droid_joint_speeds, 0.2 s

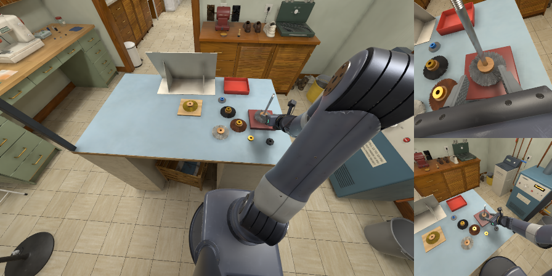R joints 29 32 110 107 31 48, 545 -139 941, 80 12 -59, 14 -99 -2, 58. Torso joints 478. Base. Head 4 56. Camera 12 158 1492, 56 4 -83, 7 -100 0

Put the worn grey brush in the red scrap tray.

[-0.02, -0.01, -0.01, 0.08, -0.04, -0.03, 0.48, 0.000, 0.000, 0.000, 0.00, 0.00, 0.00]
